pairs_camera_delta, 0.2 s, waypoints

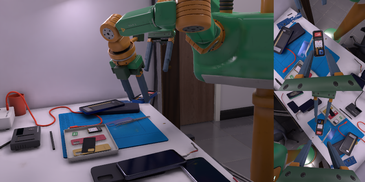R 62 -76 965, -18 95 -25, -89 -5 45, 54. L 6 18 866, 27 75 61, 87 8 -49, 39. Camera 1106, -5 -96 -26

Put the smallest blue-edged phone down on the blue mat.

R: position x=+3 y=-16 z=+2 rotation rx=+0.1 ry=+0.0 rz=-0.2 | L: position x=-11 y=+45 z=-18 rotation rx=-0.4 ry=+2.6 rz=+2.0 grip=-10
